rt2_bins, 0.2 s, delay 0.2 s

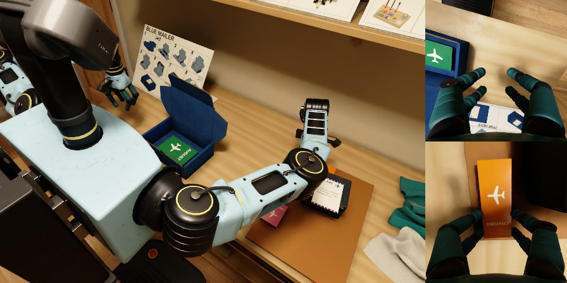R 619 -318 39, 1 -18 -98, -100 -1 0, 44, tips 18 -29 131, 19 31 131, -19 33 131, -19 -28 130. L 348 331 160, 0 0 -100, -23 97 0, 34, tips 19 25 131, 19 -25 131, -19 -25 131, -19 25 131. Base. Camera -70 -379 743, 56 40 -72, 59 -80 2

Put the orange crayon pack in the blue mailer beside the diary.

0 103 145 148 128 128 128 188 128 128 128 128 128 128 128 128 128 128 128 128 128 128 128 128 128 128 176 128 128 128 128 128 128 128 128 128 128 128 128 128 128 128
